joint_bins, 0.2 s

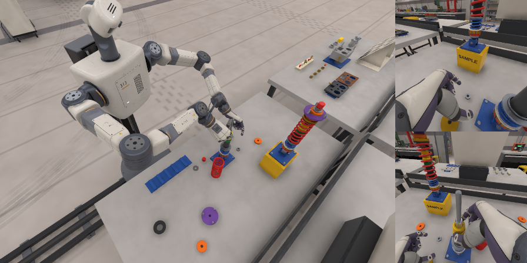R joints 91 13 -100 96 40 -69 134, 611 98 256, 24 52 -82, 91 -42 0, 16, tips 15 25 124, 16 66 125, 6 45 62, -10 43 56, -22 42 51. L joints 50 55 -70 103 25 -47 107, 619 223 123, 29 -50 -82, -87 -50 0, 48, tips 15 -4 124, 15 -90 126, 6 -44 74, -10 -40 66, -21 -39 59. Torso joints 678. Base. Camera 721 -455 987, -28 54 -80, 87 49 3

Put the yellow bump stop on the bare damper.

127 128 128 128 126 128 129 1 128 128 128 128 128 128 128 128 128 128 128 128 128 128 128 128 128 128 128 128 128 128 130 128 128 128 128 128 128 128 128 128 128 128 128 128 128 128 128 128 128 128
